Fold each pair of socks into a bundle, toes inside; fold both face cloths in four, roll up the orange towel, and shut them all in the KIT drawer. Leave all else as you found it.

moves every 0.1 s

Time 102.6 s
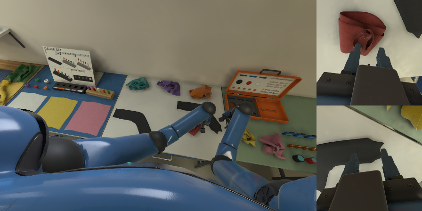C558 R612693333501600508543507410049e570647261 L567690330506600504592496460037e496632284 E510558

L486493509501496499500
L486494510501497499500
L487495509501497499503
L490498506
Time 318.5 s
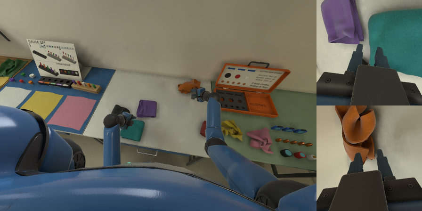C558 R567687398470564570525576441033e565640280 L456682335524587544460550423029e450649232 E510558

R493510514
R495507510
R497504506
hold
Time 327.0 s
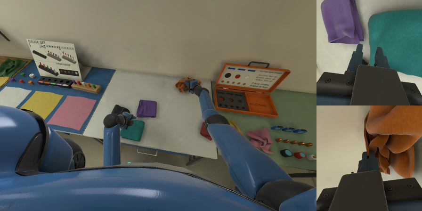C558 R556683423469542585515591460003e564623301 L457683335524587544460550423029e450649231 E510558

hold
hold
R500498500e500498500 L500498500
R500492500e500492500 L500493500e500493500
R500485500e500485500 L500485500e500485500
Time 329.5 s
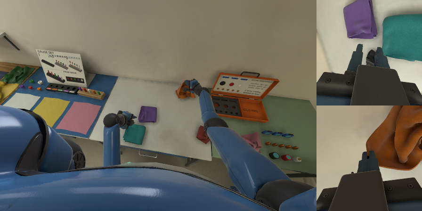C558 R556681422469543585521590462003e563626299 L458682335526586543462551422029e450650232 E510558

R499492495502497493500 L503498501499499496500
R499490494503497492500 L504497501499499495500
R499488493503496490500 L505496502498499495500
R498488493503495489500 L506496502498499494500
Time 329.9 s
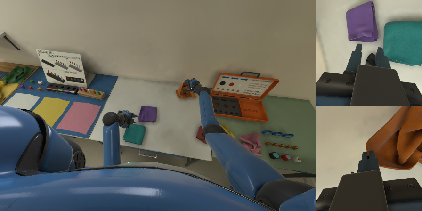C558 R555677419471544585535588467003e562631293 L460681336532585542467551421032e450650234 E510558

R498487493503495488500 L506495502498498493500
R498485492503495487500 L507495502497498492500
R498484490503494486500 L507495503497498492500
R497484490504494485500 L507495503498498492503
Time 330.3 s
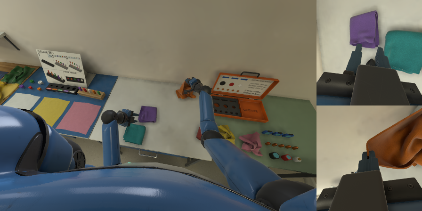C558 R554670415473546585555580475003e561636287 L463679337540582540476552418032e450651237 E510558

R497483490504494485500 L507495502497498491500
R498483490504494485500 L507495502497498491500
R497484490504493485500 L507495503498498492500
R497484491504493485500 L507495503498498492500
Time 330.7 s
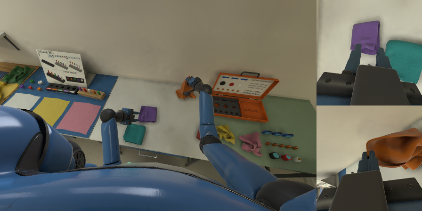C558 R553664411475546585572568484003e559639282 L466677338549579538484551415035e451651240 E510558

R497484490504494485500 L507494502497498492500
R497483490504493485500 L507495502497498493500
R497483490503493485500 L507495502498499493500
R497484490503493485500 L506495503498499492503
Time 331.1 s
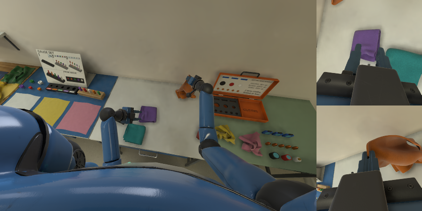C558 R552656406478547585588547497003e558642278 L469674340558573536493549413035e450651242 E510558

R496484490504493485500 L506495503498498492500
R496484490504493485500 L506495503498498493500
R497484489504493486500 L506495502497498493500
R497483489504493486500 L506495502497498493500
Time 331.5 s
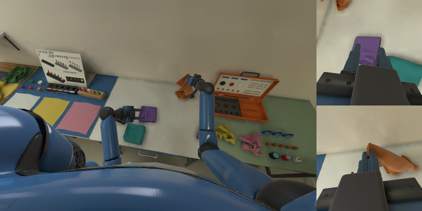C558 R551649401479547586596526509003e557643275 L472672341564568536501545411038e450652244 E510558

R497484490504493485500 L506495502498498493500
R497484490504493485500 L506495502498498492500
R498484490504493485500 L506495503498498492503
R498484490504493485500 L506495503498499493500
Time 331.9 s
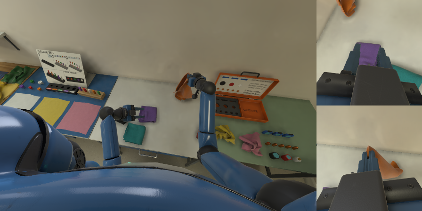C558 R550642397481546586598503521003e557644272 L474670342571561536509542410039e450652245 E510558

R499489493503496490500 L504496502498499495500
R499495497501498496500
hold
hold
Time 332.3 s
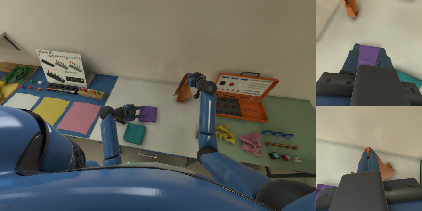C558 R549640395481546587597496524003e556645272 L475670343573559535511540409041e450652246 E510558

hold
L500500499
hold
hold
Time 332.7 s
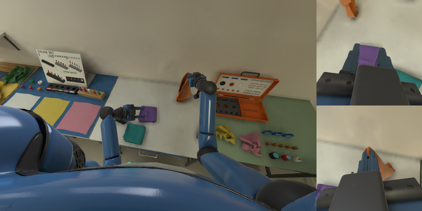C558 R549640395481546587597496523003e556645272 L475670342572559535511540409041e450652245 E510558

hold
R500493495502497494500 L503498501499499497500
R499486491504493488500 L505496502498499494500
R498484489504492485500 L506495503498499493500
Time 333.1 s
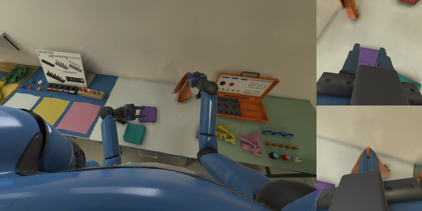C558 R549636393481545587594484529003e556645271 L477669343575556535514538409041e450652246 E510558

R498484489505492485500 L506494503498498493500
R498484489505492486500 L506495502498498493500
R498484490505492486500 L505495502498498493503
R498484490504492486500 L505495502498498493500
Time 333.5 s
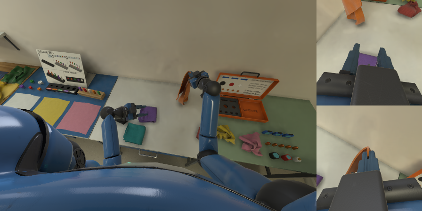C558 R548629388480543588584462538003e556646269 L479666344580548536521533408041e450652247 E510558

R498485490504492486500 L506495503498498493500
R498485490505492486500 L506495503498498493500
R498485490505492486500 L505495502498498493500
R498484490505492486500 L505494502498498493500
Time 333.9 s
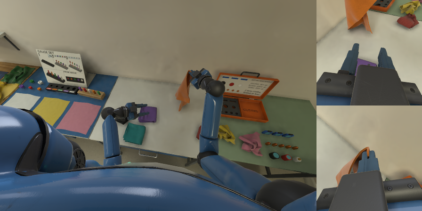C558 R547622384478542588568442544003e556646268 L482664346584541537527527408044e450652247 E510558

R498484491505492486500 L506494503498499493500
R499484491505493486500 L506495503497499492500
R499484492505494486500 L506495503497498492500
R498484492506494485500 L506494503498498492503
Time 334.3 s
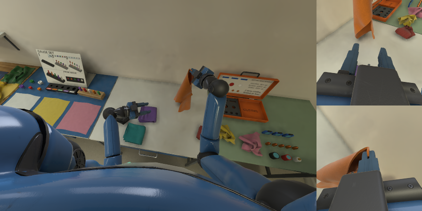C558 R547616380478540589552428545003e556646268 L484662347587533537532521407044e449652247 E510558

R498484492506493485500 L505494503498498492500
R499484492506493486500 L505494503498498492500
R499484492506494486500 L506494503497498492500
R499485492506494486500 L506495503497498492500
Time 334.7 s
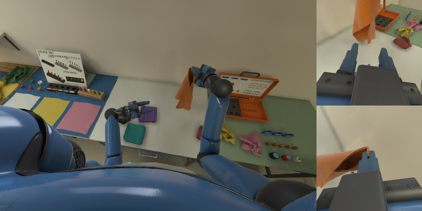C558 R546609377477537590530414542003e556646269 L487660348589524539536513408047e449652247 E510558

R498486493506494487500 L505495503498498493500
R499487494505495488500 L505495502498498494500
R499488494505495489500 L504495502498498494503
R499489495505495490500 L504496502499499494500
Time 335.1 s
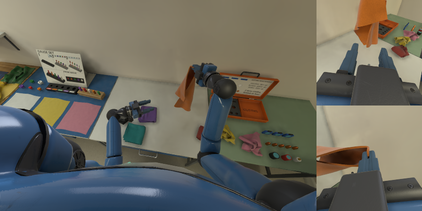C558 R546603374476533591507407536003e556645270 L489658350590515541540506409047e449652247 E510558

R499490496504496491500 L504496502499499495500
R499491496503497493500 L503496502499499496500
R499493497502498494500 L502497501499499497500
R500494498502498495500 L502498501499499497500
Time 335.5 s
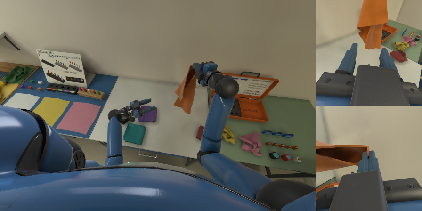C558 R545600372476532592497405532003e557645271 L490656350590511542542502409050e449652247 E510558

R500495498502498496500 L502498500
L501499500499500499500
R500498499501499498500
L500500500500500499500
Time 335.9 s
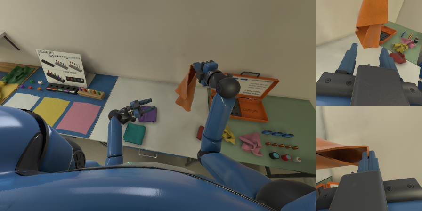C558 R545598372475531592492405530003e557645271 L491656351590509542542500409050e449652247 E510558

hold
hold
L500499500
hold
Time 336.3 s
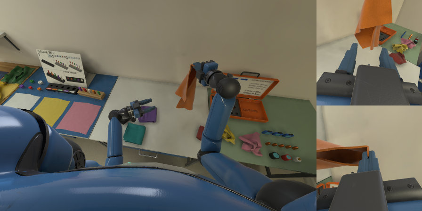C558 R545598372475531592492405530003e557645271 L491656351590509542542500409050e449652247 E510558

hold
hold
hold
hold
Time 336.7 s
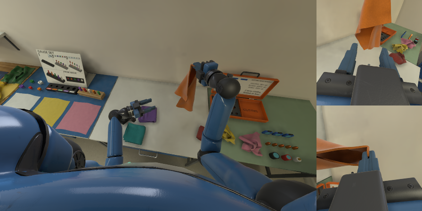C558 R545598372475531592492405530003e557645271 L491656351590509542542500409050e449652247 E510558

hold
hold
hold
hold
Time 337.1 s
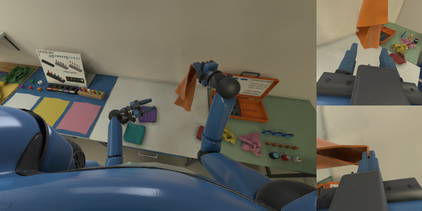C558 R545598372475531592492405530003e557645271 L491656351590509542542500409050e449652247 E510558

hold
hold
hold
hold
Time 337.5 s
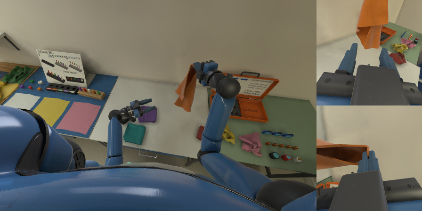C558 R545598372475531592492405530003e557645271 L491656351590509542542500409050e449652247 E510558

hold
hold
hold
hold
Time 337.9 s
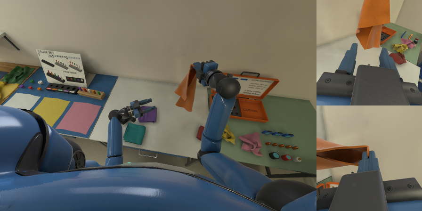C558 R545598372475531592492405530003e557645271 L491656351590509542542500409050e449652247 E510558

hold
hold
hold
hold
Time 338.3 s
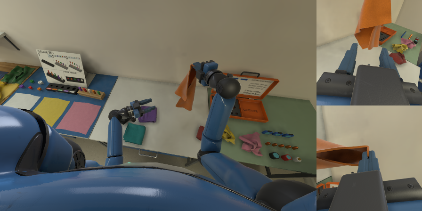C558 R545598372475531592492405530003e557645271 L491656351590509542542500409050e449652247 E510558

hold
hold
hold
hold
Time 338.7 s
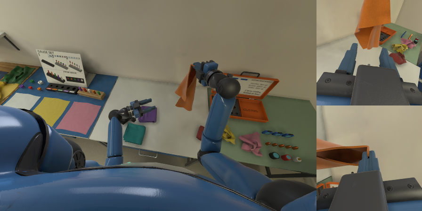C558 R545598372475531592492405530003e557645271 L491656351590509542542500409050e449652247 E510558

hold
hold
hold
hold
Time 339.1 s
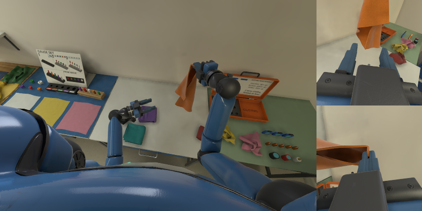C558 R545598372475531592492405530003e557645271 L491656351590509542542500409050e449652247 E510558

hold
hold
hold
hold
